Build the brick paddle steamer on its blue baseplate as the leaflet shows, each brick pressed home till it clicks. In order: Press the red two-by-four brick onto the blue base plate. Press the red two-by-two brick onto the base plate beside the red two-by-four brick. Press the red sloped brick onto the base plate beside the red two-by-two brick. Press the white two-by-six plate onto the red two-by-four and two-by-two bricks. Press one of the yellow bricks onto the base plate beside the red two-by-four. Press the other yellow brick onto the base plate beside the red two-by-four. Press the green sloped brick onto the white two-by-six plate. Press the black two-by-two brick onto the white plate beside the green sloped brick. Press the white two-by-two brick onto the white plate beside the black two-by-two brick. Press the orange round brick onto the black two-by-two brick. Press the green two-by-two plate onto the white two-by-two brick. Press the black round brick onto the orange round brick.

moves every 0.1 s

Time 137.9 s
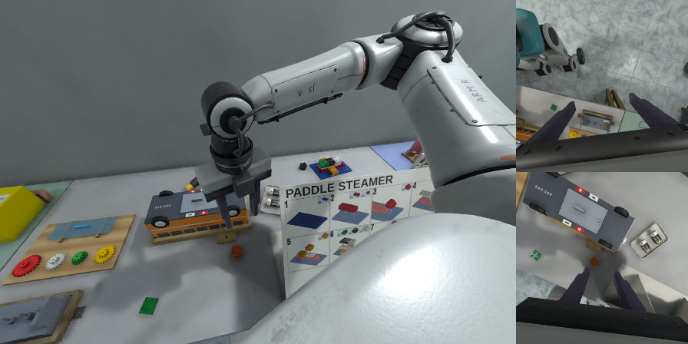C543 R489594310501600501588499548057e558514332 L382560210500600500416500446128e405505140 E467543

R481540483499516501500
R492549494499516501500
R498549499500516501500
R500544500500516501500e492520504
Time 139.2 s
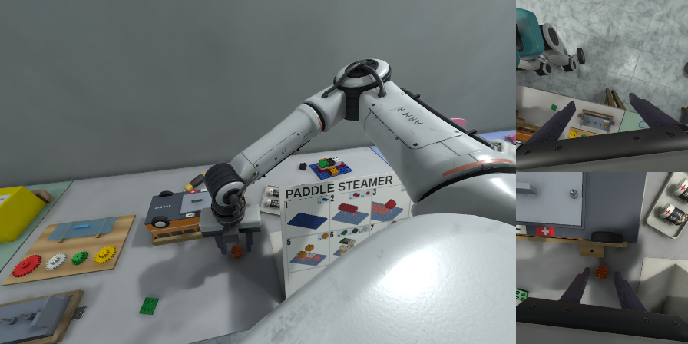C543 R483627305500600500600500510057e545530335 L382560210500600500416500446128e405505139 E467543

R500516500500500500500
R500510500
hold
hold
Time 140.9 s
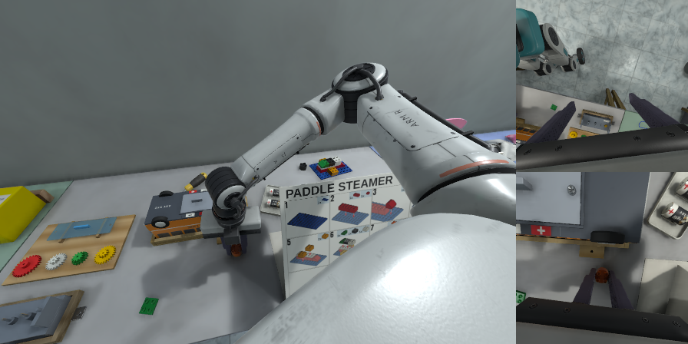C543 R483627305499600500599501510030e546530335 L382560210500600500416500446128e405505139 E467543

R501453501500510499500e509471496
R503449503500511500500
R507450506499512500500
R513453512499512499500
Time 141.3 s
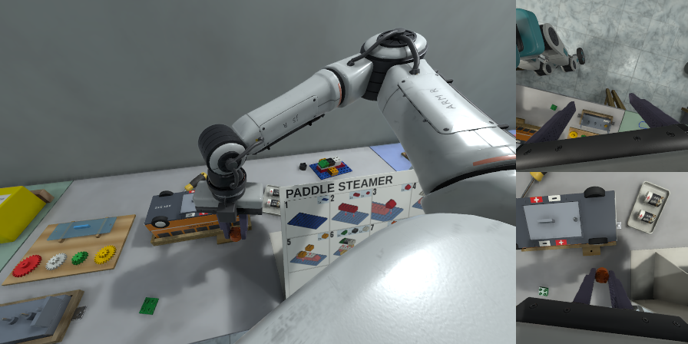C543 R485605307499600500600501493030e553518333 L382560210500600500416500446128e405505139 E467543

R519458519500512499500
R525467525500512499500
R530476531500511500500
R534487535500511500500
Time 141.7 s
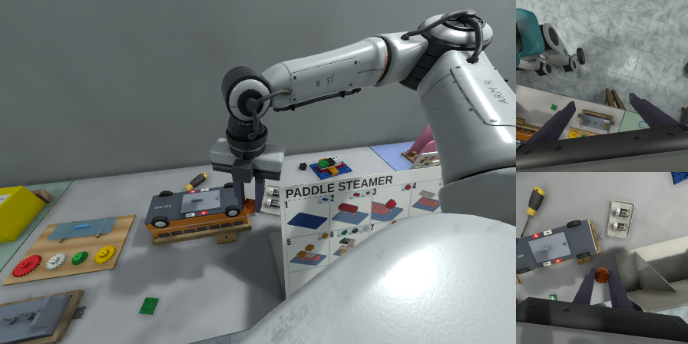C543 R496590318499600500597501476030e570515330 L382560210500600500416500446128e405505139 E467543

R536496536500512499500e539508490
R536503536500512499500e535510489
R536507536501512499500e533514489
R537510537501512499500e529516489
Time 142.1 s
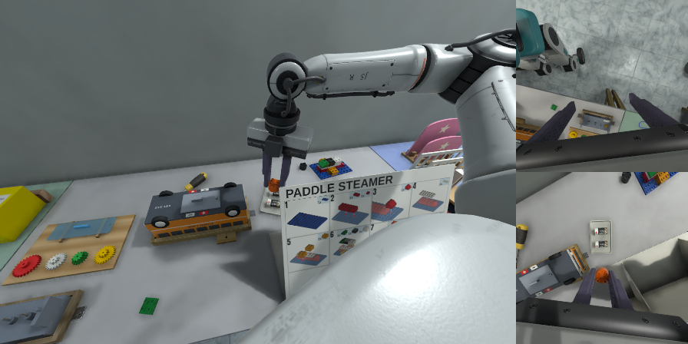C543 R512590333499600500591500458030e587520325 L382560210500600500416500446128e405505139 E467543

R536511536501511499500e527513488
R536511536501511500500
R536510536501512500500
R536510536500512499500
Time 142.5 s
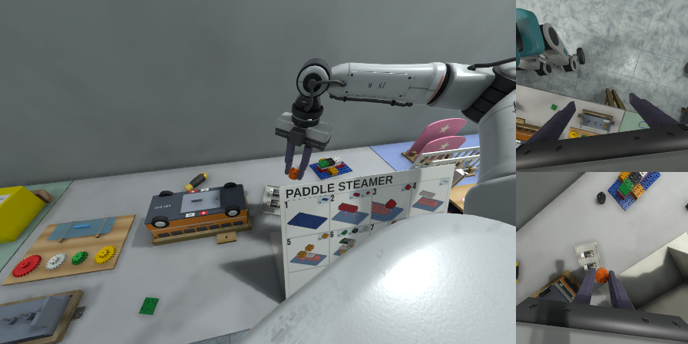C543 R528595349499600500582501443030e598526320 L382560210500600500416500446128e405505139 E467543

R535510536500512499500
R535510536501512499500
R536510536501511500500
R536510536501511500500
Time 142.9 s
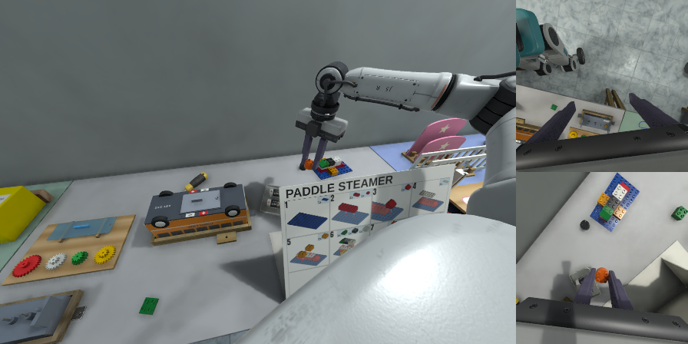C543 R544599365500600499570500429030e602530317 L382560210500600500416500446128e405505139 E467543

R536511536501512499500e500500500
R535511536501512499500
R534511537501512500500
R535514536501511500500
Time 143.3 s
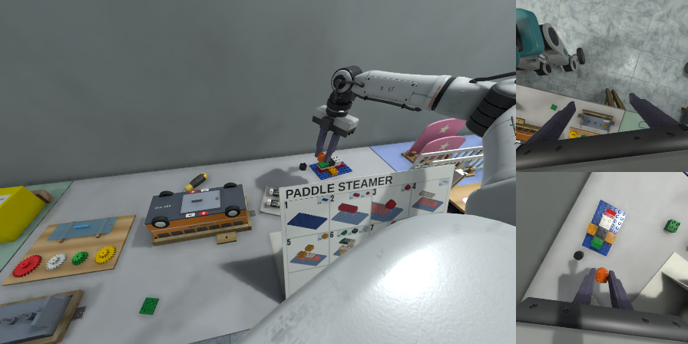C543 R560605381500600499556500417030e600531318 L382560210500600500416500446128e405505139 E467543

R533515535501511500500
R530517531501512499500
R524519526501512499500
R515518518501510500500
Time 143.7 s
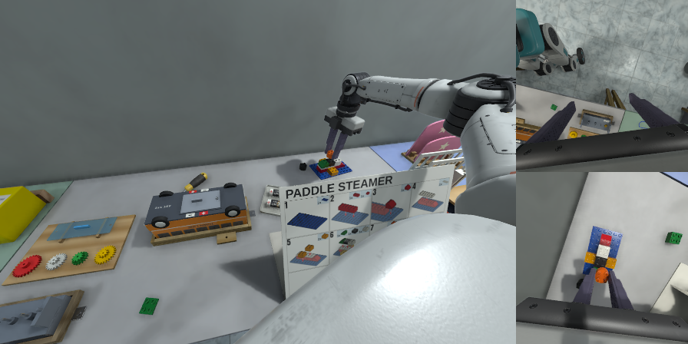C543 R574612394500600499540499408030e594533323 L382560210500600500416500446128e405505139 E467543

R507514510501508500500
R502507504
hold
R500500500500500500500
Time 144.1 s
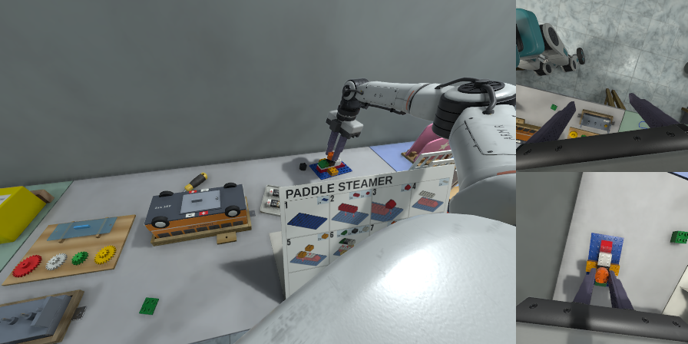C543 R576616397500600500533500406030e592534325 L382560210500600500416500446128e405505139 E467543

R500500500
hold
R499503499500501500500
R500506498
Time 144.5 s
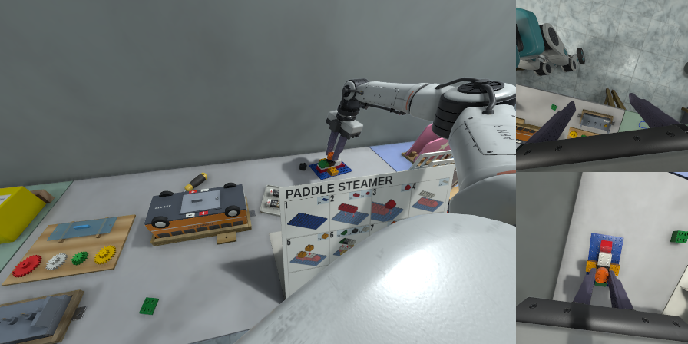C543 R576617397500600500533500405030e592535325 L382560210500600500416500446128e405505139 E467543

R501507498
R501506499
R500504500
hold
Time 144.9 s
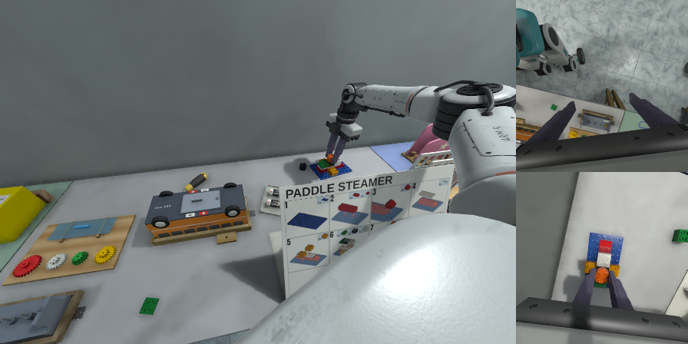C543 R576619396500600500532500405030e592535325 L382560210500600500416500446128e405505139 E467543

hold
R500506500
R500510500
R500513500
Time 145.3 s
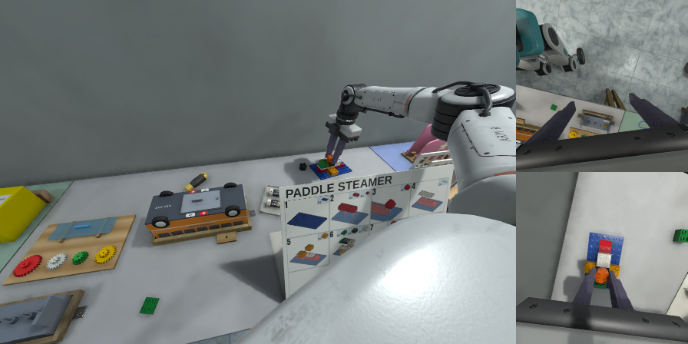C543 R576620397500600500532500405030e592536325 L382561210500600500416500446128e405505140 E467543

R500515500
hold
hold
R500509500
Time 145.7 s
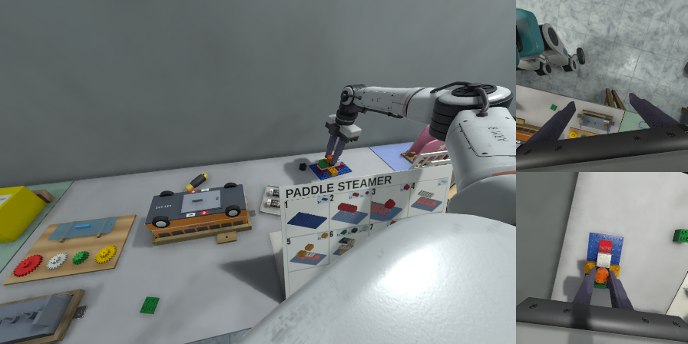C543 R576620397500600500532500405030e591536326 L382561210500600500416500446128e405505140 E467543

R500504500
R500503500
hold
hold
R500501500500500500518
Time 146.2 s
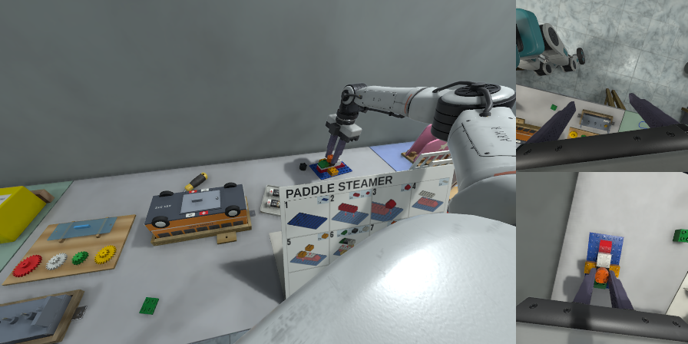C543 R576619397500600500532500405030e592536325 L382560210500600500416500446128e405505140 E467543

hold
R500500500
hold
hold
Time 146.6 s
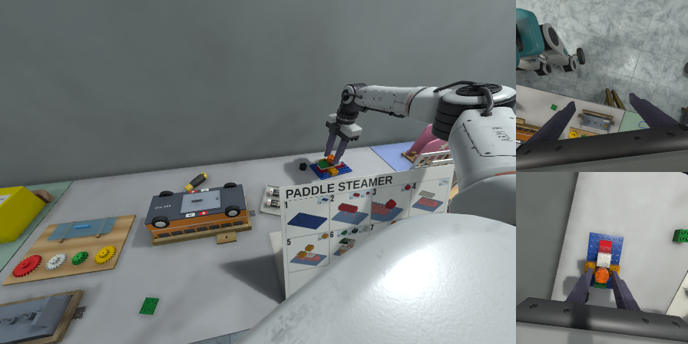C543 R576619396500600500532500405048e592536325 L382560210500600500416500446128e405505139 E467543

hold
hold
hold
E508500
E532500
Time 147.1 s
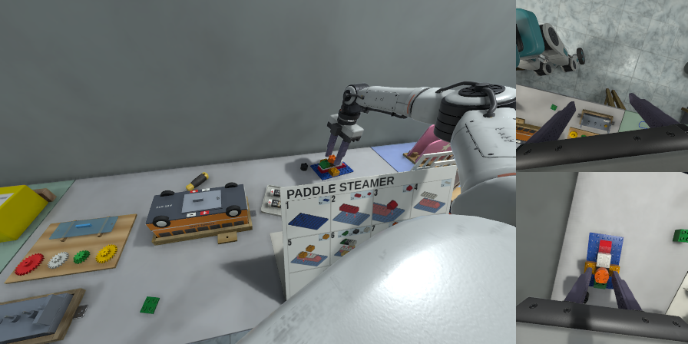C543 R579619395500600500530500405048e594536323 L382560212500600500415500447128e403505141 E468543

E565500
E595500
E612500
E611500
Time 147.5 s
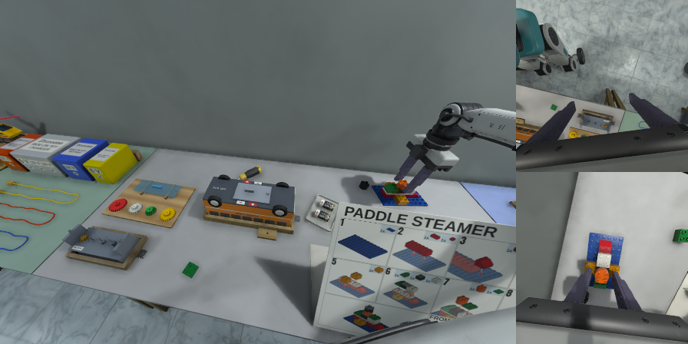C543 R637619350500600500491500400048e622536278 L384560259500600500401500485128e376505185 E491543

E592500
E559500
hold
hold
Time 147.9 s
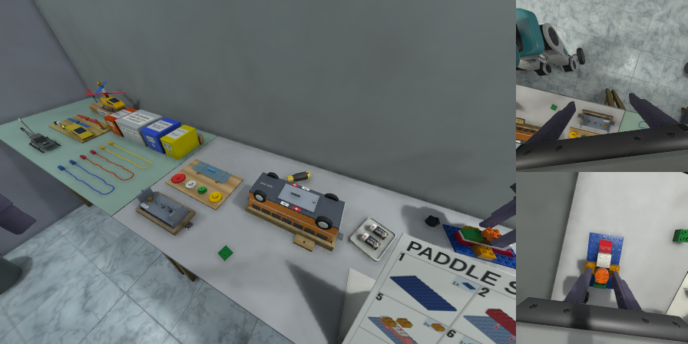C543 R664619310500600500465500406048e631536244 L396560287500600500401500511128e369505218 E506543

hold
hold
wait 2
R500489500500500500510
R497478500500499500500e501489497
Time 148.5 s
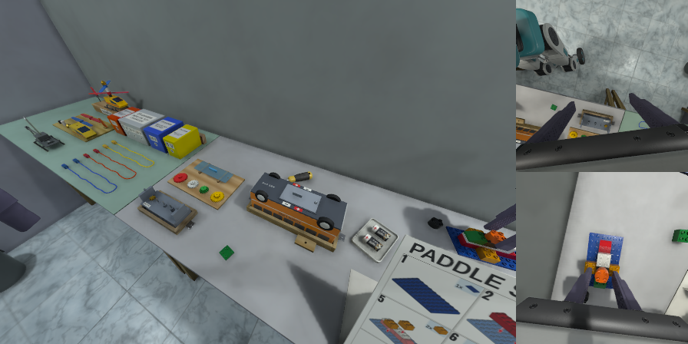C543 R664618309500600500465500406048e631535243 L396560288500600500401500511128e368505219 E506543

R483473500500497500500
R466473500500494500500
R456478498499492500500
R451484498499492501500
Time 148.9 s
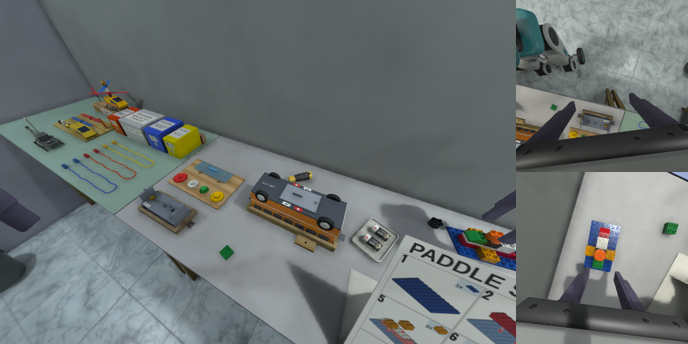C543 R651606309501600500472500404058e632531236 L396560288500600500401500511128e369505219 E506543

R449489499500493501500
R449491499500493501500
R449492499499492501500
R448493498499492501500
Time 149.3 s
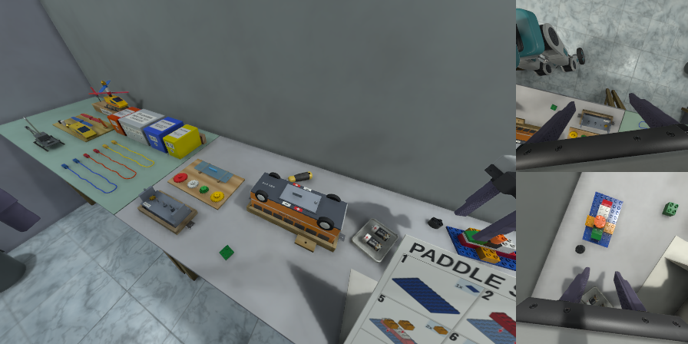C543 R629602308500600500484500401058e633530233 L396560288500600500401500511128e369505219 E506543

R448494498500492501500e498493505
R448494499500492501500e496490511
R448493499500493501500
R448494499499493501500
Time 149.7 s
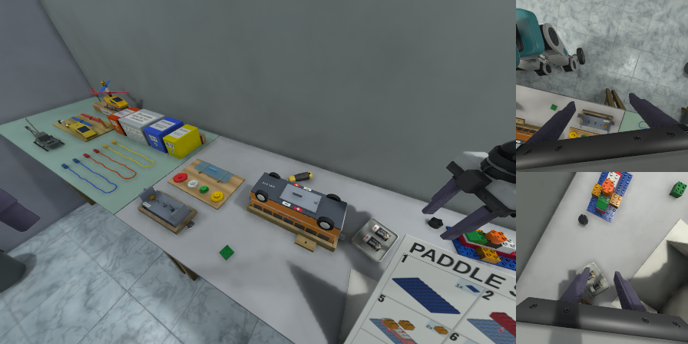C543 R606599308500600500495500400058e632527237 L396560288500600500401500511128e369505219 E506543

R448494499499492501500
R449494499500492501500
R449493498500493501500e488486523
R448493498500493501500
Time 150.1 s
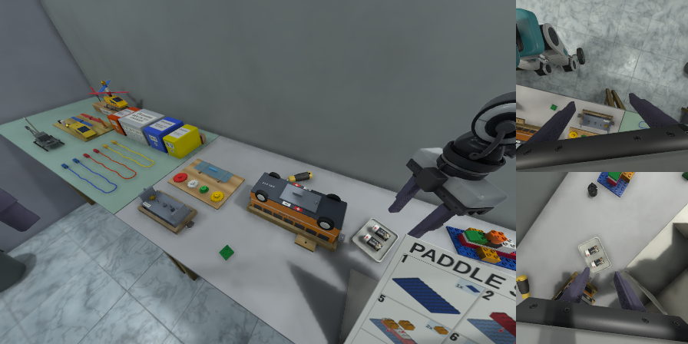C543 R583596307500600500507500400058e627522247 L396560288500600500401500511128e369505219 E506543

R448493499500492500500
R449494499500492500500
R448494499500493501500
R448493499500493501500
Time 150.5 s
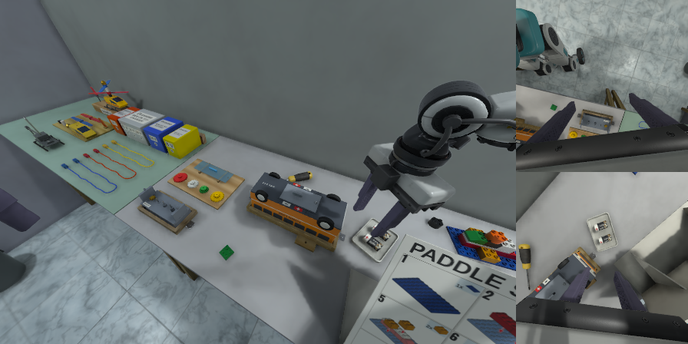C543 R563593307501600500517500402058e618516261 L396560288500600500401500511128e369505219 E506543

R449493498500492501500e470486529
R449494499500492501500e467486528
R449494499500492501500
R448494499500492501500
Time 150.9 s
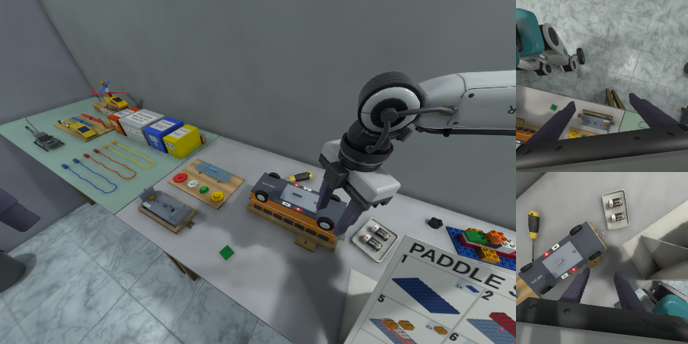C543 R537590306501600500531500405058e603511274 L396560288500600500401500511128e369505219 E506543

R448493499500493501500
R449493499500493501500
R449494499500493501500
R449495499500492501500
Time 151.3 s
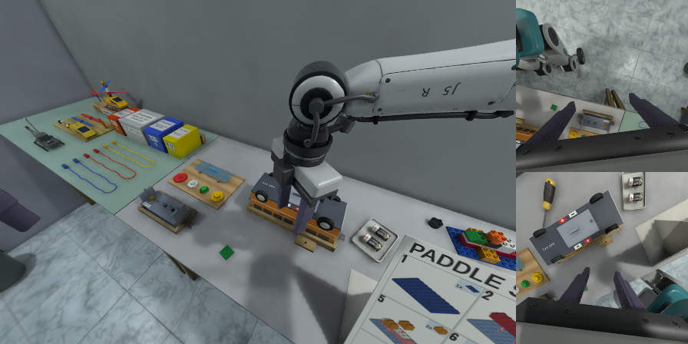C543 R514587306500600500541499409058e584508284 L396560288500600500401500511128e369505219 E506543

R448499498500492501500
R449505499500492501500
R452514499501493500500
R455522499501493500500
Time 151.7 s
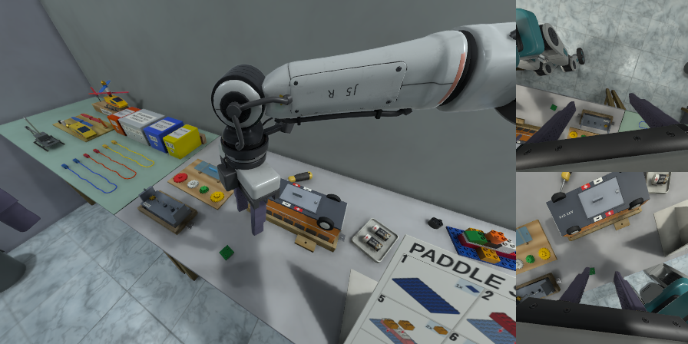C543 R494588306500600499551499414058e563510290 L396560288500600500401500511128e369505219 E506543

R462532499500492501500
R470540500500492501500
R480547500501493501500
R487549500501493501500
